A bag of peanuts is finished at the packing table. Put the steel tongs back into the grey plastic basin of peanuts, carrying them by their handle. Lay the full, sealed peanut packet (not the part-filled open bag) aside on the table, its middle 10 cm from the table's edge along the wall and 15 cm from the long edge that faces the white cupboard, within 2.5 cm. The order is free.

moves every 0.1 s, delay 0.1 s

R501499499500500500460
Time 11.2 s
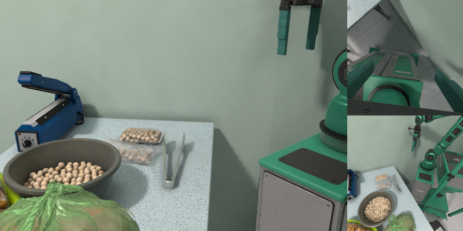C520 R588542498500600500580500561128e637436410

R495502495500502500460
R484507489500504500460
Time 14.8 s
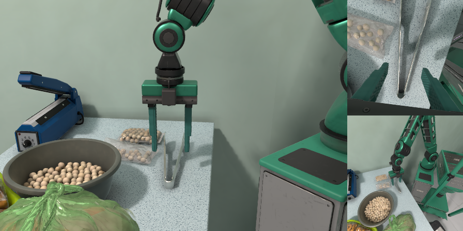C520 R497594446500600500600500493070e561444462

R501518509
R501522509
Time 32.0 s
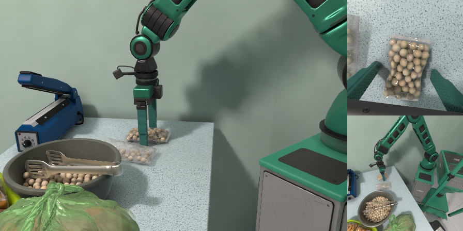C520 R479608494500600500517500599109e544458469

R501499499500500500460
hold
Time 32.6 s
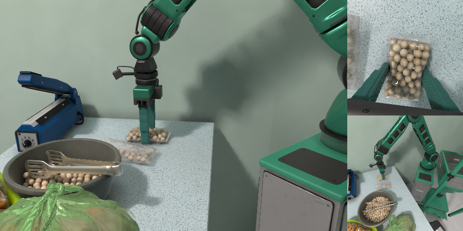C520 R479608494500600500517500599060e544458468

hold
hold
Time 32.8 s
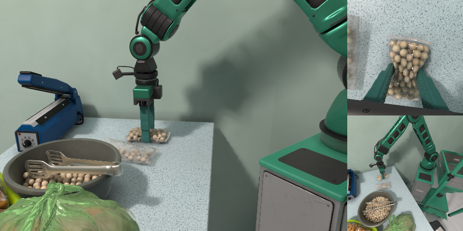C520 R479608494500600500517500599048e544458468

hold
R501494500
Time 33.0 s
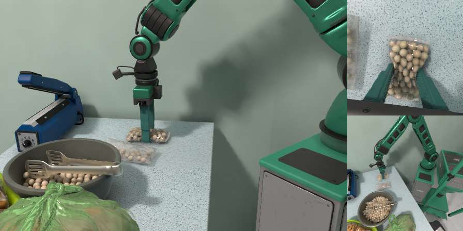C520 R479608494500600500517500599048e544458468

R501487500
R502480501
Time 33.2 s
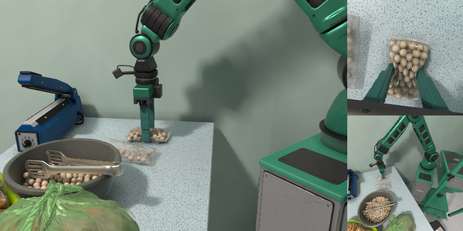C520 R479605494500600500517500599048e546456468

R504477502e503498501
R506478504
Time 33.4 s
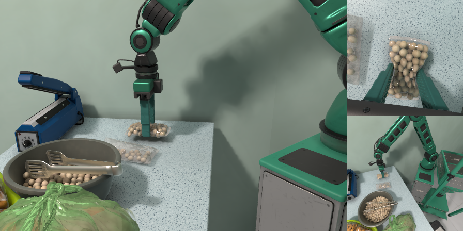C520 R480602495500600500517500599048e547455468

R507479505
R506486504
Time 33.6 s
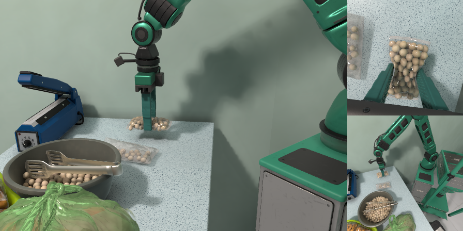C520 R481597496500600500517499599047e550453466

hold
hold
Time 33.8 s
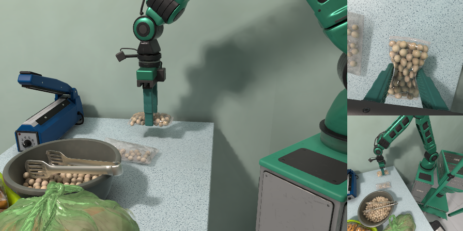C520 R482595497500600500517500599047e552451466

hold
R508499506
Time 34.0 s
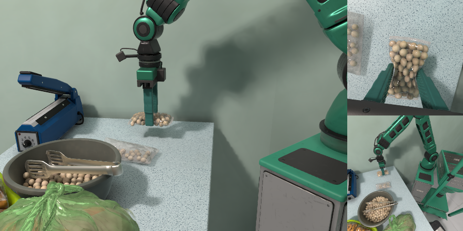C520 R482595497500600500517500599047e552451466

R517500513
R521503518
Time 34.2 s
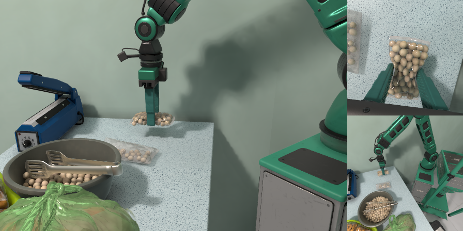C520 R485595500500600500517500599047e553450467

R520507517
R518512515
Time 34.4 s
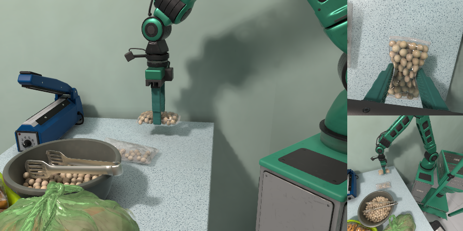C520 R488597503500600500517500599047e554450468

R514515511
R509515506
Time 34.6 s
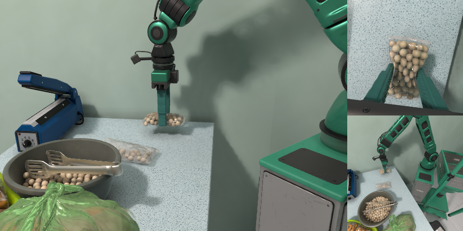C520 R492600506500600500517500599047e554450470

R506515503
R503513501
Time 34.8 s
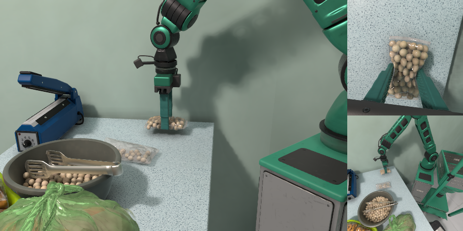C520 R494604507500600500517500599047e552452472

R501510500
R500505500
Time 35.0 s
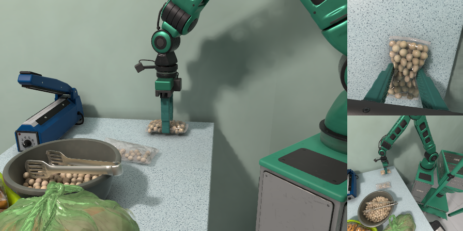C520 R494606508500600500517500599047e551453473

hold
hold
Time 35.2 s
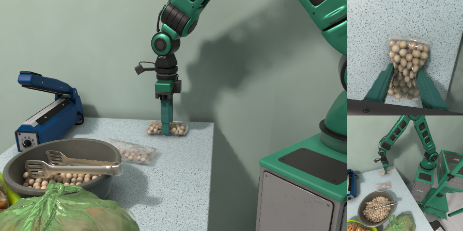C520 R494607508500600500517500599047e550454473

hold
R501499499500500500540
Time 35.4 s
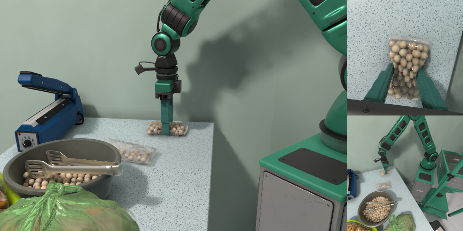C520 R494607508500600500517500599047e550454473

R501499499500500500540
R501499499500500500540
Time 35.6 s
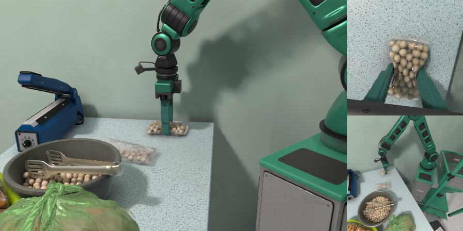C520 R494607508500600500517500599058e550454473

R501499499500500500538
hold
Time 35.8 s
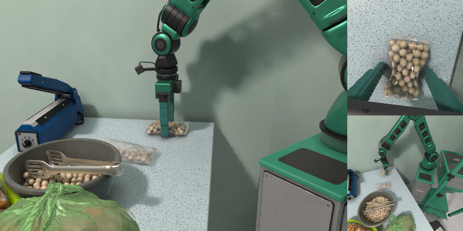C520 R494607508500600500517500599087e550454473

hold
hold
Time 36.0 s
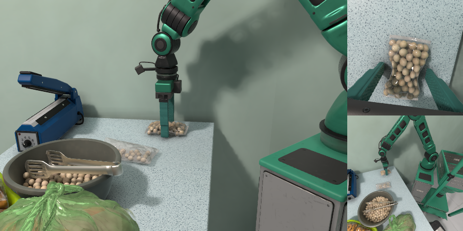C520 R494607508500600500517500599087e551454473

hold
hold
